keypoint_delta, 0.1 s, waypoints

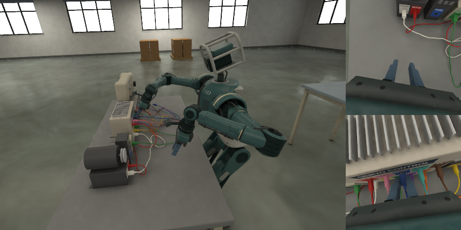R -263 542 1096, -53 85 -5, -11 -1 99, 17. L -8 512 665, -38 92 3, 7 0 100, 29. Base. Camera 672, -1 45 90, 100 3 0

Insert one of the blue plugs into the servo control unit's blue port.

R491505500491494515495495482 L496502500500500499500500499 B501500500
